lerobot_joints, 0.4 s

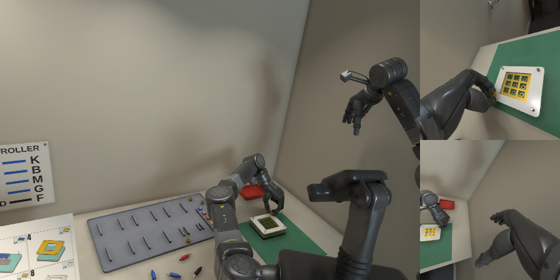R joints 148 8 -78 42 -94 106 -145, 546 -86 1293, 0 0 -100, 100 -1 0, 96, tips 15 -12 123, 21 106 124, 4 106 125, -13 107 122, -28 104 102. L joints 98 17 -77 42 116 -87 -77, 635 92 848, -1 -2 -100, 20 98 -2, 5, tips 15 -38 124, 24 -61 126, 5 -54 124, -10 -43 56, -22 -42 51. Torso joints 162. Base. Camera -459 280 1599, 92 8 -39, 14 -99 10
{"right_j1.pos": 148.2, "right_j2.pos": 8.0, "right_j3.pos": -77.7, "right_j4.pos": 42.1, "right_j5.pos": -93.9, "right_j6.pos": 106.3, "right_j7.pos": -145.2, "right_grip.pos": 100, "right_thumb_x.pos": 15.0, "right_thumb_y.pos": -12.0, "right_thumb_z.pos": 123.1, "right_index_x.pos": 21.1, "right_index_y.pos": 105.6, "right_index_z.pos": 124.2, "right_middle_x.pos": 3.9, "right_middle_y.pos": 106.3, "right_middle_z.pos": 125.3, "right_ring_x.pos": -12.5, "right_ring_y.pos": 106.7, "right_ring_z.pos": 121.6, "right_little_x.pos": -28.1, "right_little_y.pos": 104.4, "right_little_z.pos": 102.2, "left_j1.pos": 98.1, "left_j2.pos": 17.1, "left_j3.pos": -77.0, "left_j4.pos": 41.8, "left_j5.pos": 116.3, "left_j6.pos": -86.8, "left_j7.pos": -76.6, "left_grip.pos": 5, "left_thumb_x.pos": 15.3, "left_thumb_y.pos": -37.9, "left_thumb_z.pos": 123.6, "left_index_x.pos": 24.1, "left_index_y.pos": -60.8, "left_index_z.pos": 125.9, "left_middle_x.pos": 5.4, "left_middle_y.pos": -54.3, "left_middle_z.pos": 123.6, "left_ring_x.pos": -10.1, "left_ring_y.pos": -43.0, "left_ring_z.pos": 55.8, "left_little_x.pos": -22.0, "left_little_y.pos": -42.2, "left_little_z.pos": 50.7, "t1.pos": 161.7, "forward.pos": 0.0, "left.pos": 0.0, "turn_left.pos": 0.0}

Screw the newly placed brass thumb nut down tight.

{"right_j1.pos": 148.2, "right_j2.pos": 8.0, "right_j3.pos": -77.6, "right_j4.pos": 42.1, "right_j5.pos": -93.9, "right_j6.pos": 106.3, "right_j7.pos": -145.1, "right_grip.pos": 100, "right_thumb_x.pos": 14.9, "right_thumb_y.pos": -12.0, "right_thumb_z.pos": 123.1, "right_index_x.pos": 21.1, "right_index_y.pos": 105.6, "right_index_z.pos": 124.3, "right_middle_x.pos": 3.9, "right_middle_y.pos": 106.3, "right_middle_z.pos": 125.3, "right_ring_x.pos": -12.6, "right_ring_y.pos": 106.7, "right_ring_z.pos": 121.6, "right_little_x.pos": -28.2, "right_little_y.pos": 104.3, "right_little_z.pos": 102.2, "left_j1.pos": 98.2, "left_j2.pos": 17.3, "left_j3.pos": -77.2, "left_j4.pos": 42.5, "left_j5.pos": 116.0, "left_j6.pos": -86.7, "left_j7.pos": -76.3, "left_grip.pos": 4, "left_thumb_x.pos": 15.5, "left_thumb_y.pos": -37.5, "left_thumb_z.pos": 123.5, "left_index_x.pos": 23.9, "left_index_y.pos": -61.2, "left_index_z.pos": 125.9, "left_middle_x.pos": 5.6, "left_middle_y.pos": -55.3, "left_middle_z.pos": 123.1, "left_ring_x.pos": -10.2, "left_ring_y.pos": -42.6, "left_ring_z.pos": 55.9, "left_little_x.pos": -21.4, "left_little_y.pos": -41.3, "left_little_z.pos": 51.0, "t1.pos": 161.7, "forward.pos": 0.0, "left.pos": 0.0, "turn_left.pos": 0.0}
